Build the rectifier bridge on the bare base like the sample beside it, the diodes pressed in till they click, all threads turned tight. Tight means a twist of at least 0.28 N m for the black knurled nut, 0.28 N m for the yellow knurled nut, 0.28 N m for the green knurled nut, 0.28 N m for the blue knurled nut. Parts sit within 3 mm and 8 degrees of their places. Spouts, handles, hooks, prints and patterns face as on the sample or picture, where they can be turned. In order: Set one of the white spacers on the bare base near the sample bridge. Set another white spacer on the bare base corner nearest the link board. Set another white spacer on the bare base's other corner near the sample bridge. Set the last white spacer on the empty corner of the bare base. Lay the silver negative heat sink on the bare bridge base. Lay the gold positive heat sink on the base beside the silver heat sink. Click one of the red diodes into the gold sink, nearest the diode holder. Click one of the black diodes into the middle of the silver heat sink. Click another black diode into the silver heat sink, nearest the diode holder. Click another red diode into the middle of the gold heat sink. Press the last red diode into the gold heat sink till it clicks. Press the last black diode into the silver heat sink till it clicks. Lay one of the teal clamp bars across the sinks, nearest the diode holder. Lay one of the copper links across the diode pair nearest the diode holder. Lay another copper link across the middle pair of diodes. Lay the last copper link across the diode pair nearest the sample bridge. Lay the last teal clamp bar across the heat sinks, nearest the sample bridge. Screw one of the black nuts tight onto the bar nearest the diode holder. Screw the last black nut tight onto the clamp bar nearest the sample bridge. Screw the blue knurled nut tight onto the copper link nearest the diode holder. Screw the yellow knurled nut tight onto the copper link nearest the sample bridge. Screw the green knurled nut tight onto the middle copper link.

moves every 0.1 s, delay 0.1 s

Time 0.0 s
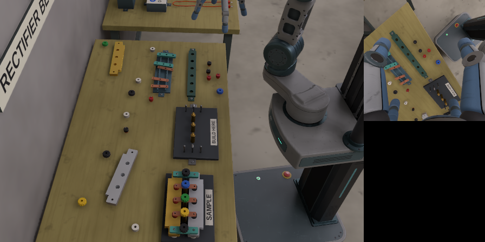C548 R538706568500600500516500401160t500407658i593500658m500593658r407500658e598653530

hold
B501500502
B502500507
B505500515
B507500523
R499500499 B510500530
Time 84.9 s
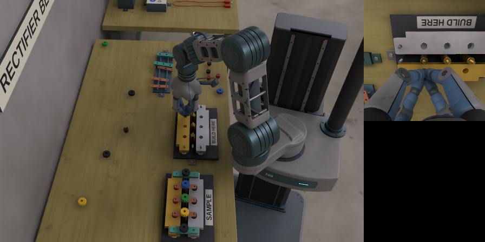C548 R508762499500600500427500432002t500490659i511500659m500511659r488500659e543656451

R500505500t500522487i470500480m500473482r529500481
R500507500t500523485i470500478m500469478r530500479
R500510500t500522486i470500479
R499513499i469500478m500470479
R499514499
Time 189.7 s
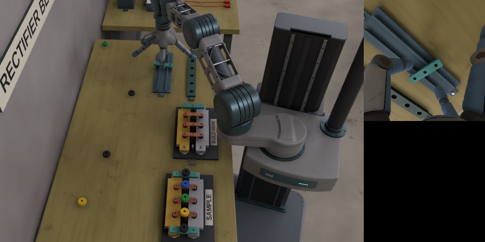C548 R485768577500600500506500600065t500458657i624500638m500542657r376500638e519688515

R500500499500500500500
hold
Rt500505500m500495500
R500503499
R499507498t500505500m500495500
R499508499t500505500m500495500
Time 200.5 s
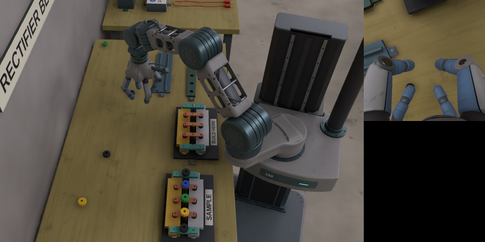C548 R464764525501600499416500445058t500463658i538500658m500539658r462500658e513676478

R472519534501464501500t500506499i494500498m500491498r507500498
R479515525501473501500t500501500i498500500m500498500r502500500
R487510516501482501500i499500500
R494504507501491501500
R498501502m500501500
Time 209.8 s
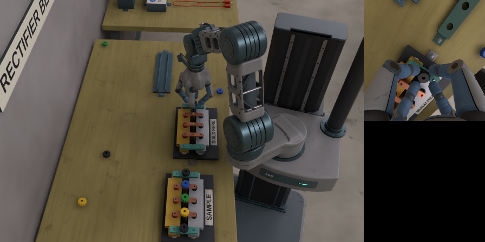C548 R515762511500600500600500501031t500475657i525500657m500525657r475500658e542656458

R500500500501442500500
R500500500501442500500t500499500
R500500499500442500500
R500500500500442500500
R500500500500442500500i501500500
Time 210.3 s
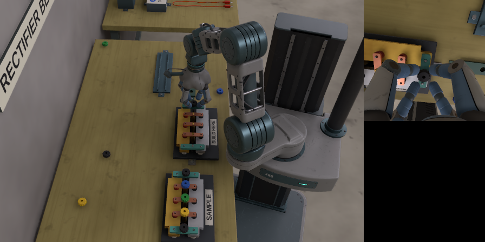C548 R515762511500600500546500589033t500474657i526500657m500526657r474500658e542656458

R500500499500442500500e502505499
R500500500500442500500
R501500500501442500500
R500500501501442500500
R499500499501442500500
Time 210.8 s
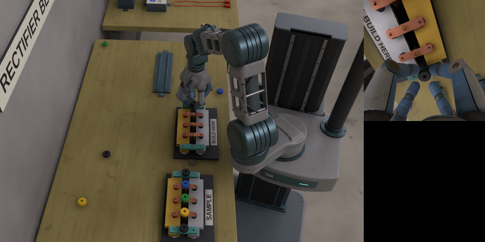C548 R516762511499600500443499582033t500474657i526500657m500526657r474500658e543658457

R500500499500442500500
R500500500500442499500
R500500500501442499500
R500500500501442500500
R500500500500442500500
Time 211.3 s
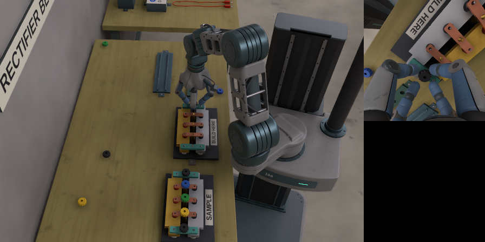C548 R515762511499600500401499487033t500474657i526500657m500526657r474500658e544658457

R500500500500442500500
R500500500500442500500
R500500499501442500500
R500500500501442500500
R500501500500445500500
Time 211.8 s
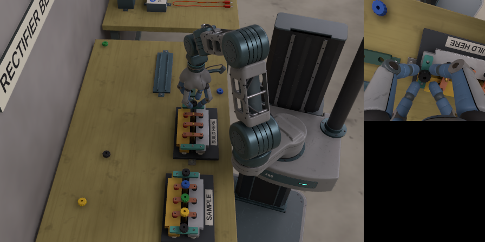C548 R515762511499600500465500406033t500474657i526500657m500526657r474500658e544659457

R500502500500450500500
R500502500501462500500
R500501499501475500500
R500500499500488500500
hold
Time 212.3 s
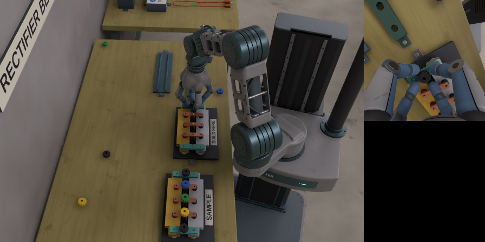C548 R515763511499600500525500403033t500474657i526500657m500526657r474500658e544659457

R500500501500500500500
hold
Rt500505500i496500500m500495500r505500500
R500501500
R500502499t500505500r505500500
Rt500505500i496500500r505500500
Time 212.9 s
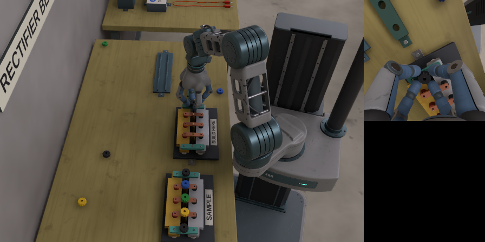C548 R515763511499600500525500403025t500478657i523500657m500522657r478500658e544659457

Rt500501500i496500501m500501500r501500500
hold
R501501500500502500500t500503499i498500499m500496499r505500498
R500501500500511500500t500508497i493500496m500490496r512500495
R500501500500523500500t500511495i487500493m500485493r517500492
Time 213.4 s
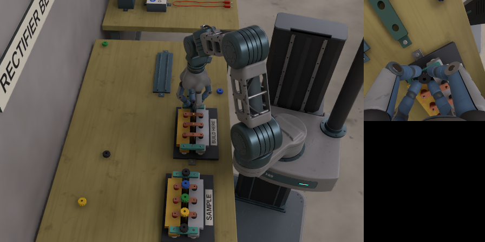C548 R515764511499600500519500402023t500480658i521500657m500521657r479500658e544659457

R500501500500537500500t500511495i486500493m500485493r517500492
R500500500499549500500t500509496i488500494m500487494r515500493
R500500500499555500500t500510495i487500493m500485493r516500492
R500500500500556500500
R500500500500556500500
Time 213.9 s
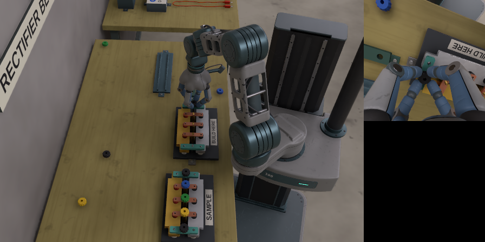C548 R515764511499600500436500423021t500481657i520500657m500521657r480500657e543659457

R500500500499556500500
R500500500499556500500
R500500500500556500500
R500500500500556500500
R500500500499556500500
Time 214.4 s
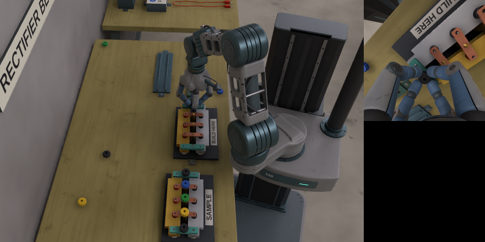C548 R516764511499600501401499517021t500481657i520500657m500521657r480500657e543658457

R500500500499556500500
R500500500500556500500
R500500501500556500500
R500500501500556500500
R500500501500556501500
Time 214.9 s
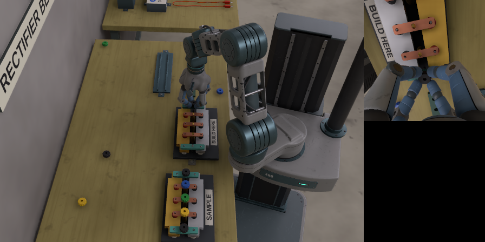C548 R515764511500600500465500594021t500481657i520500657m500521657r480500657e542657458

R500500501500556501500
R500500501500556500500
R500500501499556500500
R500500501500556501500
R501500501500556500500
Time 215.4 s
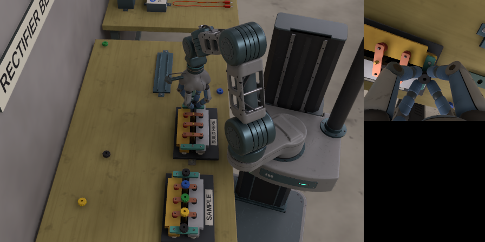C548 R515764511500600500563500577021t500481657i520500657m500521657r480500657e542657458

R501500501500556500500
R501500501500556500500
R501500501500556500500
R501500501500556500500
R501500501500556500500
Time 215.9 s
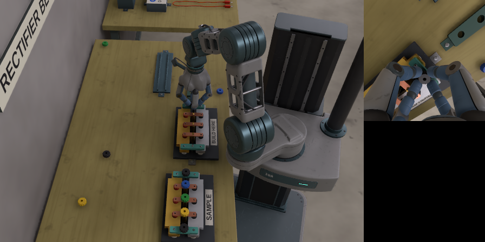C548 R515764511500600499599500484021t500481657i520500657m500521657r480500657e542657459

R501500500500554500500
R501500500500544500500
R501500500500531500500
R501500500500517500500
hold
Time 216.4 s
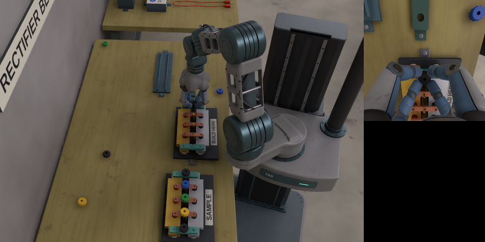C548 R515764511500600499565500424021t500481657i520500657m500521657r480500657e542657459

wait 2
Rt500505498i493500497m500492497r508500497
R501499500500498500500t500500499i499500500m500501500r499500500
R501497500500492500500t500498500i502500500m500502500r498500500
R501496500500483500500t500496500i504500500m500504500r496500500
R500496500501468500500t500496500i504500500m500504500
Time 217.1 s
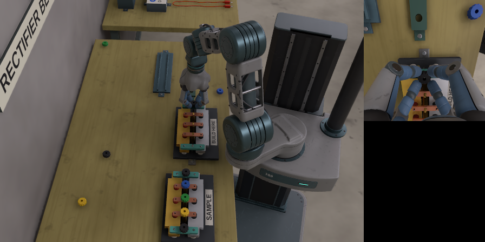C548 R515763511500600499571500429025t500478657i522500657m500523657r477500658e542656458

R500498500501455500500i502500500m500502500
R500499500500447500500t500498500i501500500m500501500r498500500
R500500500500443500500i501500500m500501500
R500500500500442500500t500499500i502500500
R500500499500442500500
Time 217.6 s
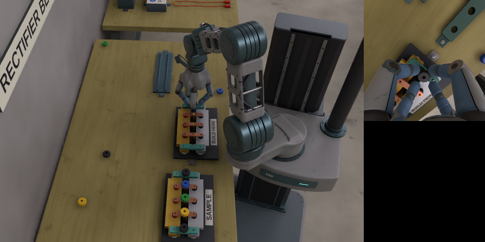C548 R515762511500600500599500512032t500474657i525500657m500526657r474500658e542656458

R500500500501442500500
R500500500501442500500
R500500500500442500500
R500500500500442500500
R500500500500442500500
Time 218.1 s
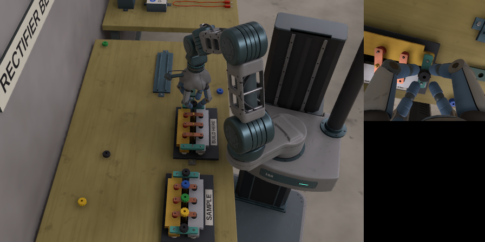C548 R515763511500600500536500593033t500474657i526500657m500526657r474500658e542656458

R500499500500442500500e502504499
R500500500501442500500
R500500499501442500500
R500500500501442499500
R500500501500442499500
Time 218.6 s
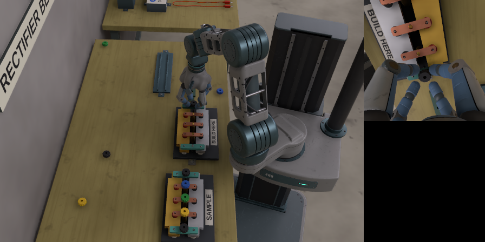C548 R515762511499600500434499575033t500474657i526500657m500526657r474500658e543658457

R500500500500442500500
R500500500500442500500
R500500500501442500500
R500500500501442500500
R500500500500442500500
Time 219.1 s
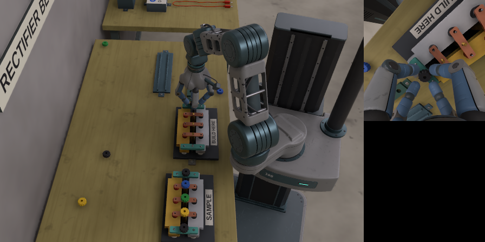C548 R515762511499600500403499476033t500474657i526500657m500526657r474500658e544658457

R500500500500442500500
R500500500501442500500
R500500499501442500500
R500501500500445500500
R500502500500450500500
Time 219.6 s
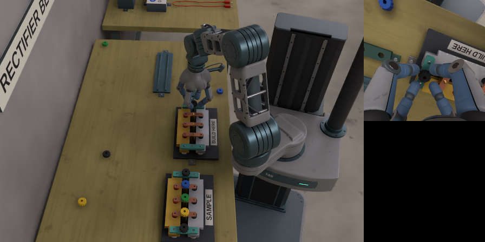C548 R515763511499600500475499403033t500474657i526500657m500526657r474500658e544659457

R500502500501462500500
R500502499501475500500
R500501500500488500500
hold
hold
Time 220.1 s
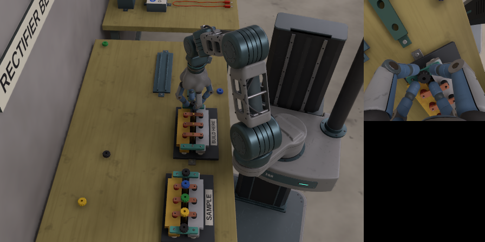C548 R515764511499600499526500403033t500474657i526500657m500526657r474500658e544659457

hold
Rt500505500i496500500m500495500r506500499
R500501499
Rt500505500m500495500r506500499
R500501500t500505500i496500500m500495500r500500501
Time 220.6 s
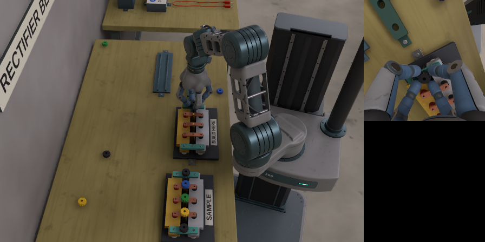C548 R515764511499600500525500403025t500478658i523500657m500522657r478500657e544659457

Rt500499500i496500500m500495500r499500500
R500500500500502500500t500499500m500500499
R500500500500511500500t500504499i498500499m500495498r505500498
R500501500500522500500t500509496i493500496m500490495r511500495
R500501500500537500500t500509496i490500495m500487494r513500495
